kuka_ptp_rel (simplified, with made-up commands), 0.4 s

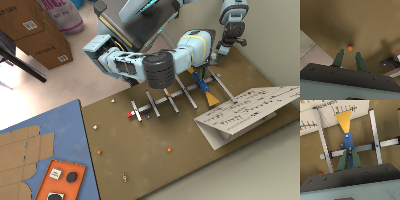R joints 145 5 -107 102 -85 83 -57, 472 6 145, 30 -18 -94, -50 -87 1, 15. L joints 131 50 -108 110 -86 79 69, 487 245 64, 0 0 -100, 17 -99 0, 36. Torso joints 361. Base. Camera 539 -465 779, -31 28 -91, 80 59 -9

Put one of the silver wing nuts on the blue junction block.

R: PTP_REL {A1 0.05, A2 0.11, A3 -0.13, A4 0.00, A5 0.01, A6 -0.11, A7 -0.14}
R: GRIP(0.1)
